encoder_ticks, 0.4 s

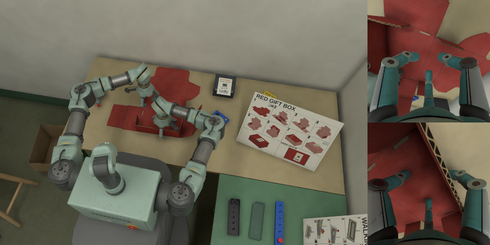R joints 78 16 -95 93 -133 98 106, 484 -27 776, 2 1 -100, -53 84 0, 85, tips 0 -51 146, 43 25 147, -44 25 146. L joints 86 17 -88 73 -130 108 74, 584 83 871, 2 0 -100, 61 79 2, 44, tips 0 30 146, 26 -15 145, -26 -15 146. Torso joints 314. Base. Camera -200 -277 2163, 47 10 -88, 21 -98 0
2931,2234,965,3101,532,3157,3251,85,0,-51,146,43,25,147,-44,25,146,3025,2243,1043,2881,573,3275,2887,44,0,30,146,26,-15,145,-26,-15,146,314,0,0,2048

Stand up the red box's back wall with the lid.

2919,2228,961,3078,536,3151,3241,90,0,-52,147,43,25,147,-52,26,147,3043,2246,1013,2746,615,3209,2593,29,0,21,144,17,-10,143,-16,-10,143,313,0,0,2048
